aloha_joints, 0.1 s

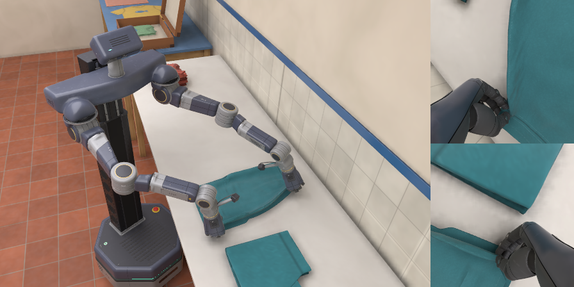R joints 1 78 -88 32 90 -73 65, 612 19 31, -45 49 -75, 69 -34 -64, 0, tips 15 44 121, 20 57 125, 4 56 124, -13 52 122, -28 54 109. L joints 20 79 -83 14 63 -62 -44, 686 424 36, -20 66 -73, -75 37 55, 0, tips 17 -43 122, 22 -57 125, 4 -54 124, -12 -51 122, -28 -53 110. Torso joints 541. Base. Camera 1283 -710 1226, -54 57 -62, 71 70 1
[0.345, 1.379, -1.457, 0.239, 1.107, -1.087, -0.773, 0.00, 0.017, -0.043, 0.122, 0.022, -0.057, 0.125, 0.004, -0.054, 0.124, -0.012, -0.051, 0.122, -0.028, -0.053, 0.110, 0.009, 1.369, -1.536, 0.566, 1.566, -1.267, 1.143, 0.00, 0.015, 0.044, 0.121, 0.020, 0.057, 0.125, 0.004, 0.056, 0.124, -0.013, 0.052, 0.122, -0.028, 0.054, 0.109, 0.541, 0.000, 0.000, 0.000]

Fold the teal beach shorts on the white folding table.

[0.364, 1.377, -1.456, 0.274, 1.104, -1.081, -0.754, 0.00, 0.018, -0.057, 0.116, 0.021, -0.045, 0.121, 0.004, -0.052, 0.123, -0.012, -0.051, 0.122, -0.028, -0.053, 0.110, 0.015, 1.371, -1.545, 0.583, 1.553, -1.257, 1.156, 0.00, 0.017, 0.054, 0.117, 0.020, 0.047, 0.122, 0.005, 0.052, 0.122, -0.013, 0.053, 0.122, -0.028, 0.055, 0.109, 0.541, 0.000, 0.000, 0.000]
